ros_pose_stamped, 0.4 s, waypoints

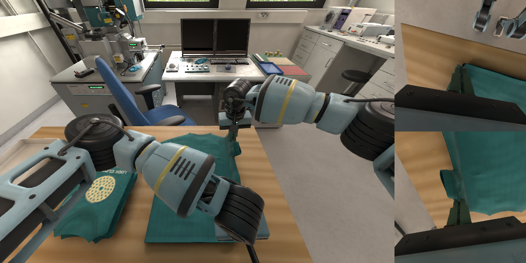R 586 -145 90, 0 -11 -99, 1 99 -11, 3. L 270 -120 42, 1 -22 -97, 0 97 -22, 4. Base. Head 0 45. Camera 194 0 516, 71 0 -70, 0 -100 0
right_pose: {position: {x: 0.5861, y: -0.1451, z: 0.0902}, orientation: {x: 0.004, y: 0.999, z: -0.053, w: 0.000}}
right_gripper: {position: 0.0033}
left_pose: {position: {x: 0.2702, y: -0.1197, z: 0.0418}, orientation: {x: -0.001, y: 0.994, z: -0.112, w: 0.004}}
left_gripper: {position: 0.0044}
base: {forward: 0.0000, left: 0.0000, turn_left: 0.000}
head: {pan: 0.001, tilt: 0.781}

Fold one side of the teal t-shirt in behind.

right_pose: {position: {x: 0.5861, y: -0.0936, z: 0.1019}, orientation: {x: 0.004, y: 0.998, z: -0.055, w: 0.000}}
right_gripper: {position: 0.0000}
left_pose: {position: {x: 0.2701, y: -0.1007, z: 0.0477}, orientation: {x: -0.001, y: 0.985, z: -0.173, w: 0.004}}
left_gripper: {position: 0.0016}
base: {forward: 0.0001, left: -0.0003, turn_left: 0.000}
